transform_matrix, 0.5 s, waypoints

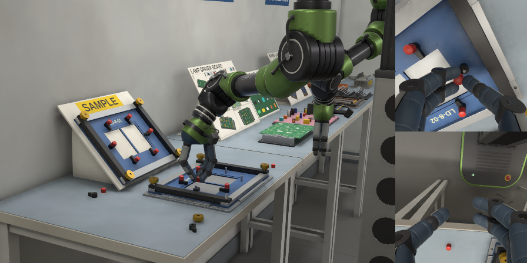R 122 -227 82, 0 0 -100, -17 98 0, 30, tips 0 -24 146, 12 23 147, -12 23 147. L 359 112 51, 0 0 -100, 61 79 0, 2, tips 0 10 145, 12 -10 147, -12 -9 147. Base. Camera -228 1308 468, 43 -88 -22, -89 -45 3
right matrix: -0.985 -0.174 -0.002 0.122 -0.174 0.985 0.000 -0.227 0.002 0.001 -1.000 0.082; gripper: 0.030; thumb: 0.000 -0.024 0.146; index: 0.012 0.023 0.147; middle: -0.012 0.023 0.147
left matrix: -0.794 0.608 0.001 0.359 0.608 0.794 0.000 0.112 -0.001 0.001 -1.000 0.051; gripper: 0.002; thumb: 0.000 0.010 0.145; index: 0.012 -0.010 0.147; middle: -0.012 -0.009 0.147
base: 0.000 0.000 0.000

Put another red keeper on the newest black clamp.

left matrix: -0.794 0.608 0.001 0.362 0.608 0.794 0.001 0.119 -0.001 0.001 -1.000 0.049; gripper: 0.000; thumb: 0.000 0.006 0.144; index: 0.012 -0.006 0.145; middle: -0.012 -0.007 0.145
